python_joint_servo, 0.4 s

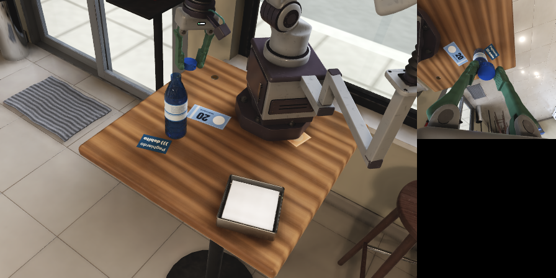R joints -21 1 134 -1 37 -82, 279 106 280, 13 4 -99, 96 23 13, 31. Camera 401 887 795, -16 -70 -69, -98 17 6
arm.servo_j([-0.369, 0.010, 2.347, -0.015, 0.652, -1.428])
arm.gripper.move(0.031)

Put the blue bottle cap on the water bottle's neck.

arm.servo_j([-0.140, -0.030, 2.401, 0.214, 0.583, -2.278])
arm.gripper.move(0.000)
